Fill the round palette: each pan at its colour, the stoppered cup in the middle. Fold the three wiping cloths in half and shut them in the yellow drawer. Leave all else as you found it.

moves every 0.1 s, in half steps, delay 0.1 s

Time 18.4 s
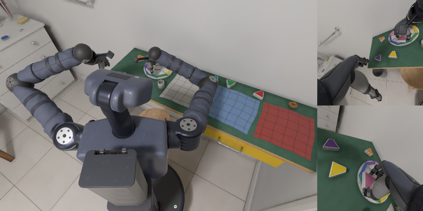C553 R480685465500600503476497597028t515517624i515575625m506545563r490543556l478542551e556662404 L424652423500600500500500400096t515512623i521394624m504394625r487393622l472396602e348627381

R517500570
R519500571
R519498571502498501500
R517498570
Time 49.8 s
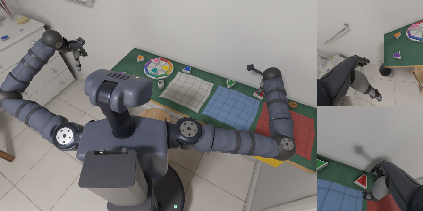C553 R636685413504600504572494569040t515509624i515584626m506543574r490540566l478539560e602652315 L393644437500600500500500400096t515512623i521394624m504394625r487393622l472396602e337633367

R505516508
hold
hold
hold
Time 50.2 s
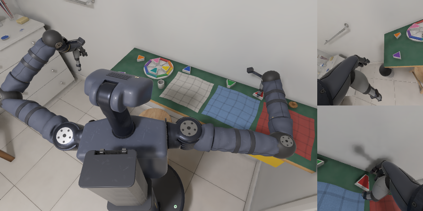C553 R638690415504600504573494569040t515509624i515584626m506543574r490540566l478539560e603651317 L393644437500600500500500400096t515512623i521394624m504394625r487393622l472396602e337633367

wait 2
R499504502
R499510502501500498500
R501512503
R502512501501500498500e498506499
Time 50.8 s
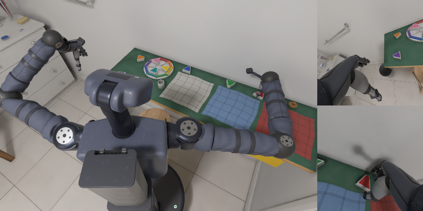C553 R638691415505600505573493568040t515509624i515584626m506543574r490540566l478539560e603651316 L393644437500600500500500400096t515512623i521394624m504394625r487393622l472396602e337633367

R502512501e499510502
R502510501501500498500e500504500
R501510503
R501512503501500498500
